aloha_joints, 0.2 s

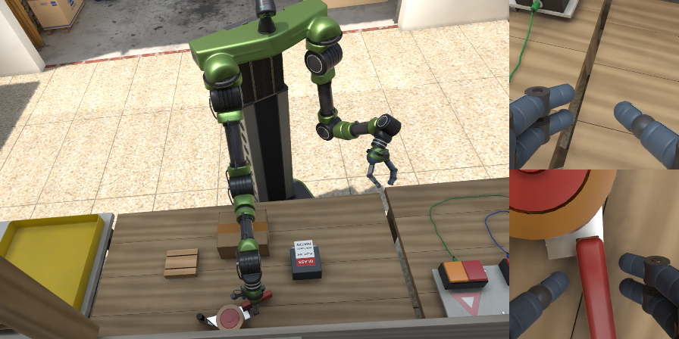R joints 20 29 67 -1 -59 160, 651 -466 824, -11 -21 -97, -99 9 10, 40, tips 0 -29 145, 12 28 146, -12 28 147. L joints 19 2 127 59 -104 66, 548 225 1027, 72 -16 -67, -25 -97 -4, 32, tips 0 25 145, 12 -24 147, -12 -24 147. Torso joints 624. Base. Camera 1210 -526 2273, -61 20 -76, 43 89 -12
[0.329, 0.034, 2.222, 1.033, -1.812, 1.159, 0.25, 0.000, 0.025, 0.145, 0.012, -0.024, 0.147, -0.012, -0.024, 0.147, 0.349, 0.500, 1.162, -0.023, -1.026, 2.797, 0.32, 0.000, -0.029, 0.145, 0.012, 0.028, 0.146, -0.012, 0.028, 0.147, 0.624, 0.000, 0.000, 0.000]

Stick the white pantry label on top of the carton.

[0.249, 0.059, 2.138, 0.911, -1.809, 0.929, 0.18, 0.000, 0.020, 0.144, 0.012, -0.019, 0.146, -0.012, -0.019, 0.146, 0.331, 0.482, 1.337, -0.009, -1.157, 2.742, 0.26, 0.000, -0.025, 0.145, 0.012, 0.024, 0.146, -0.012, 0.023, 0.147, 0.624, 0.000, 0.000, 0.000]
